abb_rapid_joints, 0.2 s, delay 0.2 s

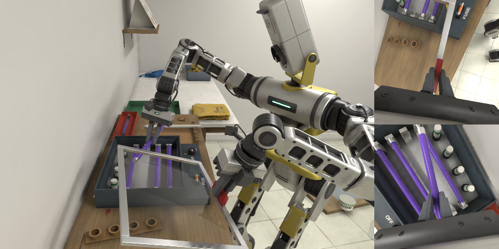R joints -46 129 42 108 -82 57 8, 491 -266 99, 34 3 -94, 61 -77 20, 14. L joints 80 39 -61 91 -93 89 -66, 523 132 138, 21 -37 -91, -87 36 -34, 12. Torso joints 358. Base. Camera 925 504 569, -56 -72 -42, -80 60 3
T_ROB_R: MoveAbsJ [-46.0,128.9,41.8,108.3,-82.3,56.9,8.5], vmax, fine, tool0;
T_ROB_R: g_MoveTo 14.3;
T_ROB_L: MoveAbsJ [80.2,39.0,-60.7,91.5,-92.7,88.7,-65.6], vmax, fine, tool0;
T_ROB_L: g_MoveTo 11.7;
Set_torso [357.5];
Set_base [0.0,0.0,0.0];

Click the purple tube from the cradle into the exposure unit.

T_ROB_R: MoveAbsJ [-57.2,135.6,48.7,94.8,-74.1,53.3,-16.3], vmax, fine, tool0;
T_ROB_R: g_MoveTo 0.3;
T_ROB_L: MoveAbsJ [79.9,39.8,-60.2,92.9,-93.2,87.6,-65.3], vmax, fine, tool0;
T_ROB_L: g_MoveTo 0.0;
